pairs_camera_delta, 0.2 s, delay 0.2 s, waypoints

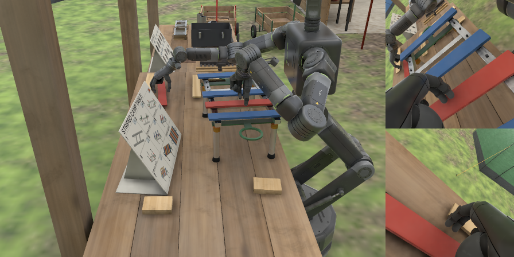R -170 -210 2106, -1 86 50, -99 4 -10, 58, tips 15 10 125, 24 84 126, 6 83 126, -10 40 66, -21 39 59. L 202 -116 1517, 2 91 42, 8 41 -91, 58, tips 15 -10 124, 24 -83 125, 6 -84 125, -10 -40 66, -22 -39 60. Base. Camera 1717, -1 -86 -51

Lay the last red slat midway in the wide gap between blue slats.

R: position x=+2 y=+12 z=+6 rotation rx=+0.0 ry=-0.1 rz=-0.1 grip=-32 thumb thumb_x=+0 thumb_y=+11 thumb_z=+0 index index_x=+0 index_y=-11 index_z=+0 middle middle_x=+0 middle_y=-11 middle_z=+0 ring ring_x=+0 ring_y=+0 ring_z=+0 little little_x=+0 little_y=+0 little_z=-2 | L: position x=+0 y=+0 z=+1 rotation rx=+0.3 ry=+0.2 rz=+0.2 grip=+1 thumb thumb_x=+0 thumb_y=+0 thumb_z=+0 index index_x=+0 index_y=-1 index_z=+0 middle middle_x=+0 middle_y=+0 middle_z=+0 ring ring_x=+0 ring_y=+0 ring_z=+0 little little_x=+0 little_y=+0 little_z=+0 | base forward=+0 left=+0 turn_left=+0.0
